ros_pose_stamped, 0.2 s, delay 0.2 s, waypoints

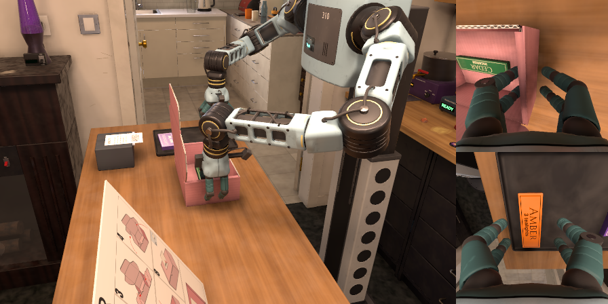R 357 -243 60, 0 0 -100, 100 0 0, 75, tips 18 -45 131, 19 46 131, -19 46 131, -19 -45 131. L 459 173 47, 0 -26 -96, -1 96 -26, 28, tips 18 22 131, 19 -22 131, -19 -22 131, -19 21 131. Base. Camera 623 974 570, -22 -86 -45, -97 24 1
right_pose: {position: {x: 0.3569, y: -0.2432, z: 0.0600}, orientation: {x: 0.708, y: 0.706, z: 0.001, w: 0.000}}
right_gripper: {position: 0.0755}
right_thumb: {thumb_x: 0.0183, thumb_y: -0.0453, thumb_z: 0.1310}
right_index: {index_x: 0.0186, index_y: 0.0463, index_z: 0.1315}
right_middle: {middle_x: -0.0186, middle_y: 0.0462, middle_z: 0.1313}
right_ring: {ring_x: -0.0186, ring_y: -0.0452, ring_z: 0.1312}
left_pose: {position: {x: 0.4593, y: 0.1733, z: 0.0468}, orientation: {x: -0.004, y: 0.991, z: -0.133, w: 0.002}}
left_gripper: {position: 0.0277}
left_thumb: {thumb_x: 0.0184, thumb_y: 0.0220, thumb_z: 0.1312}
left_index: {index_x: 0.0186, index_y: -0.0220, index_z: 0.1311}
left_middle: {middle_x: -0.0186, middle_y: -0.0216, middle_z: 0.1308}
left_ring: {ring_x: -0.0186, ring_y: 0.0215, ring_z: 0.1309}
base: {forward: 0.0000, left: 0.0000, turn_left: 0.000}

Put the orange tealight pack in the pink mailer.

right_pose: {position: {x: 0.3580, y: -0.2462, z: 0.0275}, orientation: {x: 0.707, y: 0.707, z: 0.001, w: -0.002}}
right_gripper: {position: 0.0630}
right_thumb: {thumb_x: 0.0183, thumb_y: -0.0378, thumb_z: 0.1310}
right_index: {index_x: 0.0186, index_y: 0.0407, index_z: 0.1315}
right_middle: {middle_x: -0.0186, middle_y: 0.0412, middle_z: 0.1313}
right_ring: {ring_x: -0.0186, ring_y: -0.0381, ring_z: 0.1312}
left_pose: {position: {x: 0.4591, y: 0.1731, z: 0.0469}, orientation: {x: -0.004, y: 0.991, z: -0.131, w: 0.001}}
left_gripper: {position: 0.0281}
left_thumb: {thumb_x: 0.0184, thumb_y: 0.0222, thumb_z: 0.1312}
left_index: {index_x: 0.0186, index_y: -0.0216, index_z: 0.1306}
left_middle: {middle_x: -0.0186, middle_y: -0.0219, middle_z: 0.1309}
left_ring: {ring_x: -0.0186, ring_y: 0.0218, ring_z: 0.1310}
base: {forward: 0.0001, left: 0.0001, turn_left: 0.000}
